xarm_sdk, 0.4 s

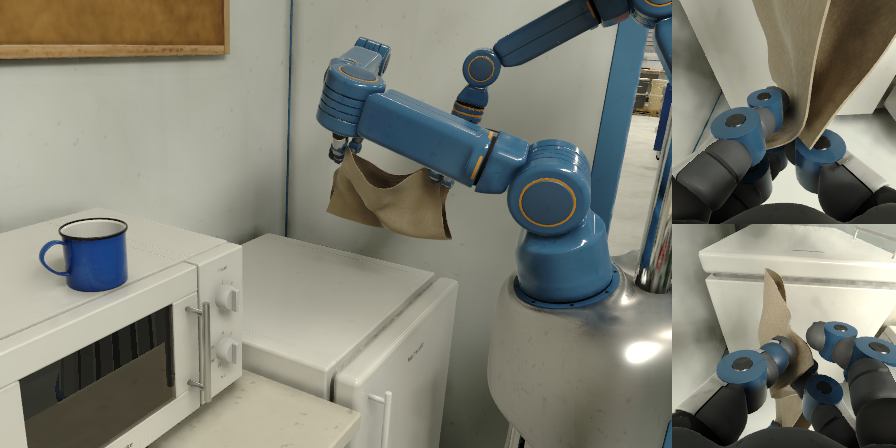R 375 166 1155, 15 15 -98, -71 71 0, 0, tips 0 -3 115, 15 26 116, -18 12 121. L 550 341 1160, 19 19 -96, -71 71 0, 0, tips 0 1 115, 22 -5 118, -18 -3 117. Camera -715 722 1426, 91 -27 -31, -27 -96 5
right.set_servo_cartesian([374.9, 166.1, 1154.9, -179.9, 11.9, -134.9])
right.set_gripper_position(0)
right.move_thumb(0.0, -2.5, 114.8)
right.move_index(15.2, 25.6, 115.8)
right.move_middle(-17.7, 11.7, 121.1)
left.set_servo_cartesian([550.1, 341.2, 1159.8, -179.8, 15.5, -135.0])
left.set_gripper_position(0)
left.move_thumb(0.0, 1.2, 114.5)
left.move_index(21.7, -5.3, 118.1)
left.move_middle(-18.4, -3.0, 117.1)

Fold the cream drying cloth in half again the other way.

right.set_servo_cartesian([331.4, 221.2, 1105.2, -180.0, 12.0, -134.9])
right.move_thumb(0.0, 2.6, 111.2)
right.move_index(15.2, 24.8, 115.5)
right.move_middle(-15.1, 3.1, 117.1)
left.set_servo_cartesian([506.5, 396.7, 1113.7, -179.9, 15.3, -135.1])
left.set_gripper_position(1)
left.move_thumb(0.0, 1.2, 113.5)
left.move_index(15.7, -2.4, 117.2)
left.move_middle(-15.4, -3.0, 117.6)
